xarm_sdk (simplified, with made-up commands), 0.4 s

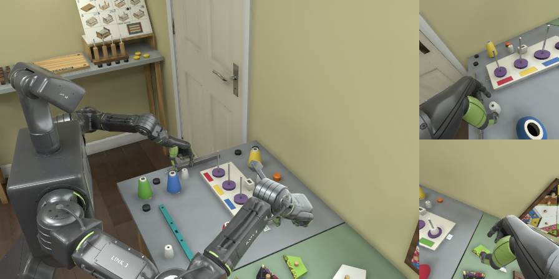R 594 -235 195, -4 30 -95, 99 13 1, 23, tips 15 20 124, 15 73 125, 7 43 74, -10 40 66, -22 39 59. L 421 270 52, 6 -27 -96, -97 -25 1, 23, tips 15 -20 124, 15 -73 125, 6 -43 74, -10 -40 66, -22 -39 60. Base. Camera 196 -945 978, 22 81 -55, 96 -28 -3
right.set_servo_cartesian([594.4, -235.1, 195.0, 179.7, -17.8, 97.8])
right.set_gripper_position(206)
right.move_thumb(14.9, 19.9, 124.2)
right.move_index(15.1, 73.1, 124.9)
right.move_middle(6.6, 43.3, 73.9)
right.move_ring(-9.9, 40.0, 65.8)
right.move_little(-21.6, 38.8, 59.3)
left.set_servo_cartesian([420.7, 269.8, 52.0, 179.5, -15.8, -75.3])
left.set_gripper_position(202)
left.move_thumb(15.0, -20.3, 124.4)
left.move_index(15.3, -72.9, 125.3)
left.move_middle(6.3, -43.3, 74.5)
left.move_ring(-9.8, -40.1, 66.1)
left.move_little(-21.5, -39.0, 59.6)
base.move(0.0, 0.0, 0.0)

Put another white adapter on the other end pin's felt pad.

right.set_servo_cartesian([594.4, -235.1, 194.9, 179.7, -17.8, 97.8])
right.set_gripper_position(211)
right.move_thumb(15.5, 19.8, 124.2)
right.move_middle(6.6, 43.3, 73.6)
right.move_ring(-9.9, 39.9, 65.8)
right.move_little(-20.9, 39.5, 59.9)
left.set_servo_cartesian([422.2, 269.1, 28.9, 179.5, -15.8, -75.3])
left.set_gripper_position(203)
left.move_thumb(15.2, -20.1, 124.0)
left.move_middle(6.3, -43.3, 74.6)
left.move_ring(-9.7, -40.2, 66.8)
left.move_little(-21.1, -39.1, 60.3)
base.move(0.1, -0.2, 0.0)
